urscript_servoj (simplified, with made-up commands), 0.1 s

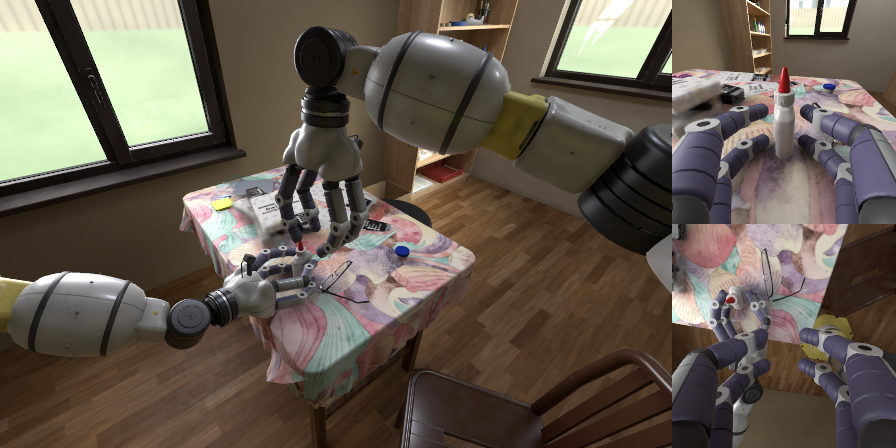R joints 100 -1 -80 69 -78 101 15, 672 129 266, -9 6 -99, -53 -85 0, 51, tips 29 -38 234, 29 38 234, -29 38 234, -29 -38 234. L joints 83 56 -117 118 -38 -37 -151, 795 216 45, 83 -52 -21, -53 -85 0, 51, tips 29 39 235, 29 -39 235, -29 -38 234, -29 38 235. Torso joints 518. Camera 159 13 660, 81 12 -57, 15 -99 0
right: servoj([1.7511, -0.0114, -1.3918, 1.2067, -1.3606, 1.7671, 0.2556])
right: rq_move(191)
right: set_thumb([0.029, -0.038, 0.234])
right: set_index([0.029, 0.038, 0.234])
right: set_middle([-0.029, 0.038, 0.234])
right: set_ring([-0.029, -0.038, 0.234])
left: servoj([1.4449, 0.9805, -2.0450, 2.0600, -0.6591, -0.6458, -2.6335])
left: rq_move(190)
left: set_thumb([0.029, 0.039, 0.235])
left: set_index([0.029, -0.039, 0.235])
left: set_middle([-0.029, -0.038, 0.234])
left: set_ring([-0.029, 0.038, 0.235])
set_torso([0.518])

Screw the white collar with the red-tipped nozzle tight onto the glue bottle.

left: servoj([1.4538, 1.0062, -2.0665, 2.0901, -0.6772, -0.6552, -2.6277])
left: set_index([0.029, -0.038, 0.234])
left: set_middle([-0.029, -0.040, 0.234])
left: set_ring([-0.029, 0.039, 0.235])
